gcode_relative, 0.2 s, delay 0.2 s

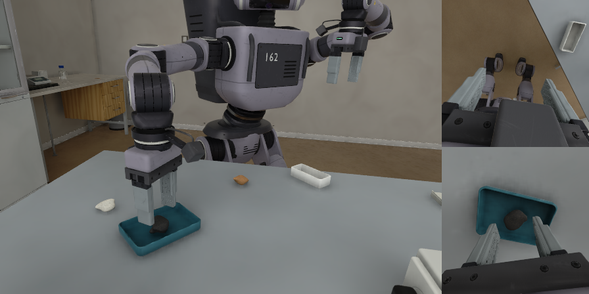R 463 -612 51, 0 0 -100, 50 -87 0, 56. L 404 -3 252, 0 0 -100, 0 -100 0, 94. Camera 888 -777 332, -77 54 -34, 57 82 3

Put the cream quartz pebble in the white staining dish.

T1 G91 G1 X-17.4 Y-9.7 Z8.2 A0.0 B-0.1 C-7.4 S79.6
